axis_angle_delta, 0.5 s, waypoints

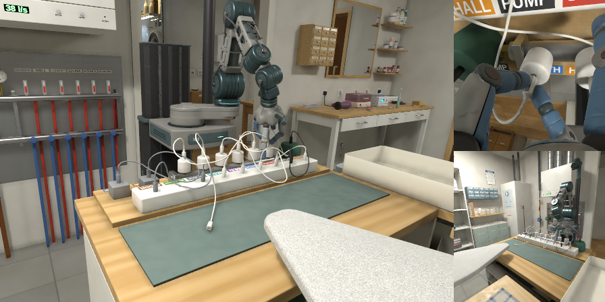R 317 226 899, -24 29 -93, -78 -63 0, 6, tips 0 -12 156, 99 0 155, 0 13 156, -99 0 155. Base. Camera 1180 -541 1180, -80 53 -28, 54 84 4

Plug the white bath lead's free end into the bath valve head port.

position: 0.1 0.0 -0.8; rotation: -0.84 -0.25 -0.48 0.1; gripper: 0.0; thumb: 0.0 2.2 -1.4; index: 0.0 0.0 0.0; middle: 0.0 -3.3 -2.4; ring: 0.0 0.0 0.0
base: 0.0 0.0 0.0
